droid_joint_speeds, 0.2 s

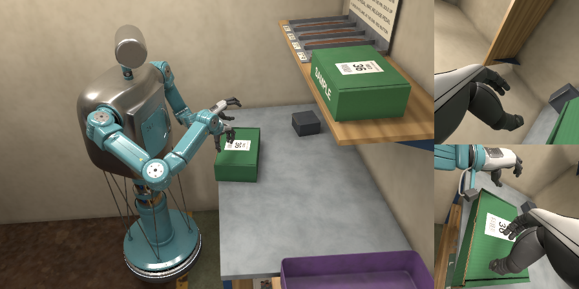R joints 73 23 -65 104 72 -71 0, 450 19 1011, 1 2 -100, 30 95 2, 57, tips 16 10 125, 21 83 125, 4 83 125. L joints 11 20 -44 130 -80 -98 61, 425 269 1026, 58 61 -53, -37 -39 -85, 57, tips 15 -11 124, 21 -83 125, 4 -82 125. Torso joints 324. Base. Camera 883 -1094 1901, -31 74 -60, 94 33 -8

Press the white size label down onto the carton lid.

[0.03, 0.51, 0.13, 0.22, 0.36, -0.01, -0.25, 0.41, 0.000, 0.000, 0.000, 0.000, 0.000, 0.000, 0.000, 0.000, 0.000, 0.00, 0.00, 0.00, 0.01, 0.00, 0.00, -0.01, 0.41, 0.000, 0.000, 0.000, 0.000, 0.000, 0.000, 0.000, 0.000, 0.000, -0.002, 0.000, 0.000, 0.00]
